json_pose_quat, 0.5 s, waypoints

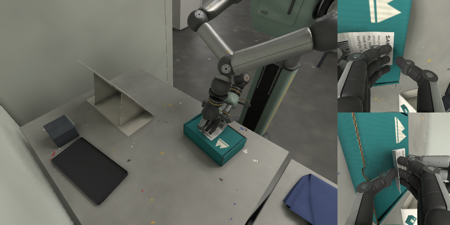R 553 123 902, 78 25 -57, 58 3 81, 0, tips 0 -2 142, 23 15 147, 0 11 145, -23 16 147. L 645 123 907, 20 0 -98, 98 4 20, 9, tips 0 12 142, 23 -13 145, 0 -15 145, -23 -13 145. Base. Camera 1092 488 1583, -40 -58 -71, -81 59 -3
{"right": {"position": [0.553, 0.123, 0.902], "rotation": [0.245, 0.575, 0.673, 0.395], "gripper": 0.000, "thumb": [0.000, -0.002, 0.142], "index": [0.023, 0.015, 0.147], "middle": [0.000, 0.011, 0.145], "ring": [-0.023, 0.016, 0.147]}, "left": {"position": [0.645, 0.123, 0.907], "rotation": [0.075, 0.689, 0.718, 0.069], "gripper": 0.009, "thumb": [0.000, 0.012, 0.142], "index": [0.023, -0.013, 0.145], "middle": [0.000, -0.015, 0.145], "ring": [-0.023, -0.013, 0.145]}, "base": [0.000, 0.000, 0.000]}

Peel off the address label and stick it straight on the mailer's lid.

{"right": {"position": [0.552, 0.123, 0.902], "thumb": [0.000, 0.005, 0.138], "index": [0.023, 0.015, 0.146], "middle": [0.000, 0.002, 0.141]}, "left": {"position": [0.644, 0.121, 0.886], "rotation": [0.073, 0.689, 0.717, 0.073], "gripper": 0.006, "thumb": [0.000, 0.013, 0.144], "index": [0.023, -0.013, 0.146], "middle": [0.000, -0.014, 0.146], "ring": [-0.023, -0.013, 0.146]}}
